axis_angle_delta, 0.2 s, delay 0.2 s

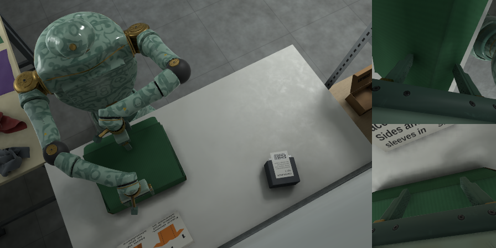R 650 -56 911, 12 -1 -99, -5 -100 0, 99. L 427 0 1017, 4 1 -100, -100 5 -4, 79. Base. Camera 938 78 2210, -35 13 -93, 46 89 -5

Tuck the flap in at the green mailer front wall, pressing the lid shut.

right position: 0.1 0.0 -0.6; rotation: 0.22 -0.97 -0.06 0.3
left position: 0.0 0.0 -0.2
